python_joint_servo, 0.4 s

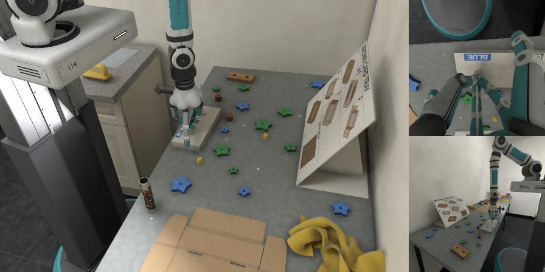R joints -41 51 131 1 -2 -4, 306 211 866, 0 0 -100, 73 68 0, 0, tips 0 -6 146, 94 -31 143, 6 6 147, -5 6 149, -93 -30 143. Torso joints 867. Base. Camera 818 -552 1568, -40 66 -64, 88 46 -7
arm.servo_j([-0.707, 0.898, 2.286, 0.023, -0.041, -0.066])
arm.gripper.move(0.000)
arm.move_thumb(0.000, -0.006, 0.146)
arm.move_index(0.094, -0.031, 0.143)
arm.move_middle(0.006, 0.006, 0.147)
arm.move_ring(-0.005, 0.006, 0.149)
arm.move_little(-0.093, -0.030, 0.143)
torso.move(0.867)
base.move(0.000, 0.000, 0.000)

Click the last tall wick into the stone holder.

arm.servo_j([-0.708, 0.910, 2.279, 0.024, -0.047, -0.066])
arm.move_thumb(0.000, -0.001, 0.142)
arm.move_index(0.095, -0.031, 0.143)
arm.move_middle(0.003, 0.002, 0.144)
arm.move_ring(-0.002, 0.002, 0.146)
arm.move_little(-0.094, -0.031, 0.143)
